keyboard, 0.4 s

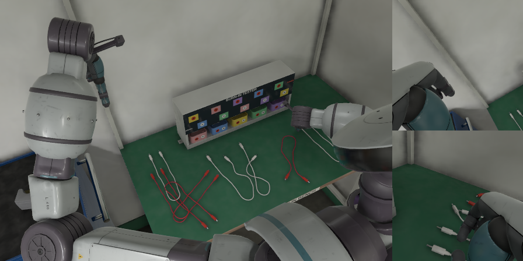R 420 1156 1075, -10 95 29, 89 -5 46, 7, tips 24 39 133, 27 77 135, 8 55 93. L -328 585 743, 0 100 0, 43 0 -90, 84, tips 22 14 152, 22 -126 154, 8 -55 93. Base. Camera 1190, -6 73 68, 100 8 0

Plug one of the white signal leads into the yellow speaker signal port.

R> f1 w1 e1 l1 x1
